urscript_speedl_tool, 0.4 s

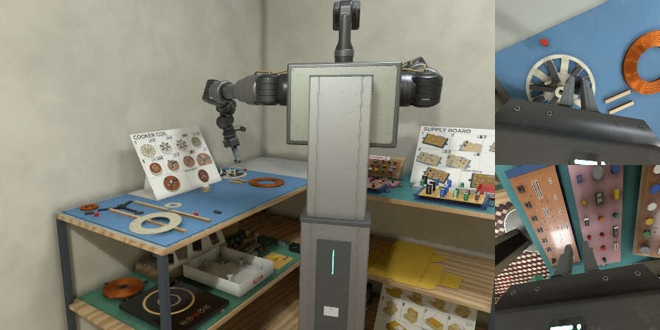R 554 354 1817, 0 100 0, 58 0 81, 19. L -54 375 2017, 29 95 9, 31 0 -95, 13. Base. Camera 1312, 0 20 98, 100 1 0

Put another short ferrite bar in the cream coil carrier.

speedl(in_tool([0.000, 0.000, 0.000, 0.00, 0.00, 0.00]), a=5) # right
rq_move(211) # right
speedl(in_tool([0.025, -0.061, 0.079, 0.04, 0.16, -0.12]), a=5) # left
rq_move(239) # left
set_base([0.000, 0.000, 0.000])
